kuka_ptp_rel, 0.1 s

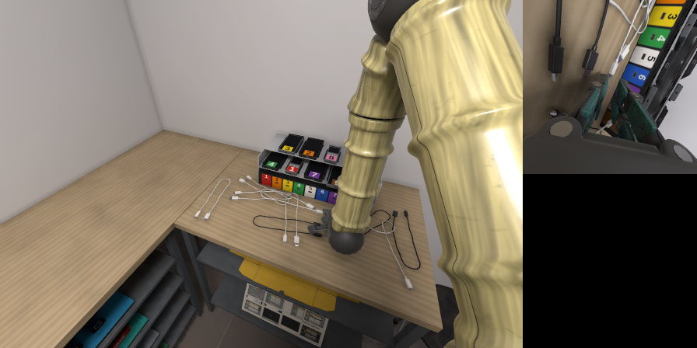R joints 132 -4 0 135 10 57 95, 681 -232 43, 81 -12 -58, 57 -10 82, 17. Torso joints 587. Base. Head 1 38. Camera 137 0 649, 79 1 -61, 2 -100 0

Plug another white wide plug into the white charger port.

PTP_REL {A1 1.86, A2 0.79, A3 -0.24, A4 -1.85, A5 -0.62, A6 -9.37, A7 -0.31}
GRIP(16.1)
